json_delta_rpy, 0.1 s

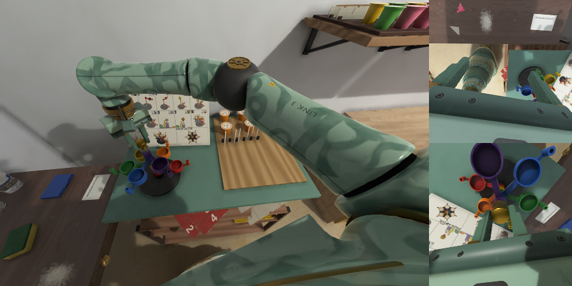R 504 86 226, 0 0 -100, -45 90 0, 31. L 361 387 347, 0 0 -100, 89 -45 0, 110. Base. Camera 125 -28 575, 62 -24 -75, -36 -93 0

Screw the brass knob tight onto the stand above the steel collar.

{"right": {"rotation": {"roll": 0.0, "pitch": 0.0, "yaw": -12.2}, "grip": 0.19}}
